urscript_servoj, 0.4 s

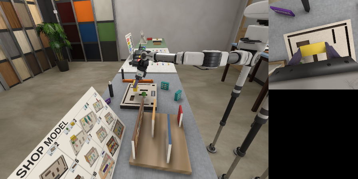R joints -40 98 97 68 91 68 -31, 953 69 122, 37 1 -93, 2 -100 0, 74. Torso joints 669. Base. Camera 811 899 549, 16 -86 -49, -99 -16 -5
servoj([-0.6966, 1.7107, 1.6927, 1.1890, 1.5859, 1.1842, -0.5458])
rq_move(84)
set_torso([0.669])
set_base([0.000, 0.000, 0.0000])

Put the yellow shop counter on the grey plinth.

servoj([-0.6963, 1.6433, 1.6959, 1.0168, 1.5681, 1.1471, -0.3494])
rq_move(98)
